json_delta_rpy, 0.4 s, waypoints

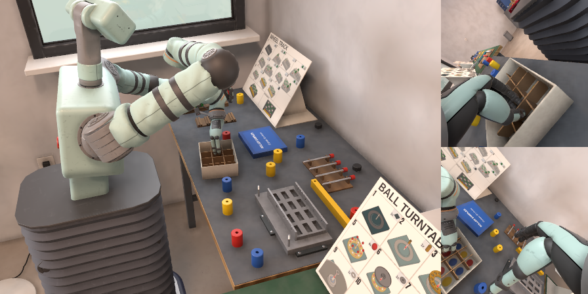R 404 24 1071, 0 0 -100, 100 0 0, 81, tips 13 -10 103, 18 89 104, 3 90 105. L 428 138 814, 1 -10 -99, 29 95 -10, 4, tips 12 -30 104, 17 -48 105, 3 -46 106. Base. Camera 111 -1150 1648, 21 82 -53, 96 -29 -6

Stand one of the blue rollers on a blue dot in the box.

{"right": {"position": {"x": -0.5, "y": -0.3, "z": 0.2}, "rotation": {"roll": 0.1, "pitch": -0.1, "yaw": 0.0}, "middle": {"middle_x": 0.0, "middle_y": -3.0, "middle_z": 0.0}}, "left": {"position": {"x": 0.0, "y": -0.1, "z": 0.9}, "grip": 0.16, "thumb": {"thumb_x": 0.0, "thumb_y": 3.7, "thumb_z": 0.0}, "index": {"index_x": 0.0, "index_y": -3.6, "index_z": 0.1}, "middle": {"middle_x": 0.0, "middle_y": -5.5, "middle_z": 0.1}}, "base": {"forward": 0.3, "left": 0.4, "turn_left": 0.1}}
